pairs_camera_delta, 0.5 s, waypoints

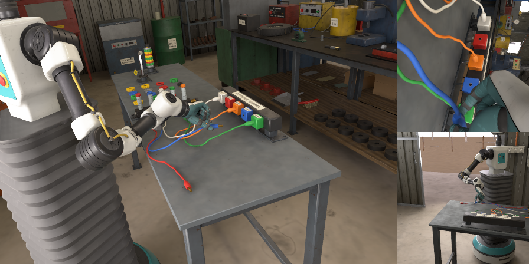R 48 -24 1178, 81 56 18, 12 -45 88, 5, tips 16 32 124, 16 59 125, 7 45 63, -10 43 56, -22 41 51. Base. Camera 1474, -9 -89 -44

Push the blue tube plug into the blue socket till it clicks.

position x=+71 y=-66 z=+106 rotation rx=-2.4 ry=-25.2 rz=-12.4 grip=-5 thumb thumb_x=+2 thumb_y=+18 thumb_z=-6 index index_x=+3 index_y=-18 index_z=-7 middle middle_x=+0 middle_y=+0 middle_z=+0 ring ring_x=+0 ring_y=+0 ring_z=+0 little little_x=+1 little_y=-1 little_z=+1 | base forward=+0 left=+0 turn_left=+0.0
